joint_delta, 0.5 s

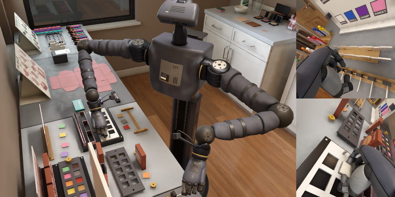R joints 78 76 -117 121 72 -23 -10, 381 -247 31, 0 0 -100, 54 84 0, 16, tips 17 25 106, 17 68 107, 6 45 64, -10 42 58, -22 41 52. L joints 76 70 -84 114 50 -65 63, 538 329 164, 0 0 -100, -99 -17 0, 10, tips 17 -29 106, 17 -65 108, 6 -44 74, -10 -40 66, -22 -39 59. Torso joints 718. Base. Camera 1162 559 1019, -69 -46 -56, -56 83 1

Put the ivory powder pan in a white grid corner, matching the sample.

R499500499497503502496498t500501500i500499500m500500500r500499501l500500500 L500499500500500500500499t500500500i500500500m500500500r500500500l501500500 B500500500
